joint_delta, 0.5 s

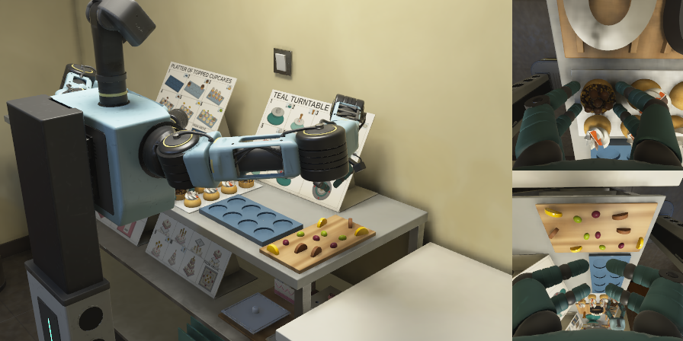R joints 107 61 -106 101 111 -78 -144, 480 -237 166, 0 28 -96, -100 -1 0, 18, tips 19 -17 109, 19 17 109, -19 17 109, -19 -17 109. L joints 102 69 -123 126 -100 70 57, 372 261 26, 0 0 -100, 100 1 0, 47, tips 19 32 131, 19 -31 131, -19 -31 131, -19 31 131. Torso joints 708. Base. Camera -552 -1180 774, 60 70 -37, 76 -65 -1

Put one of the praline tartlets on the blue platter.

R500500500500500500500501t500500500i500500500m500500500r500500500 L500500500500500500500474t500490500i500509500m500509500r500492500 B500500500
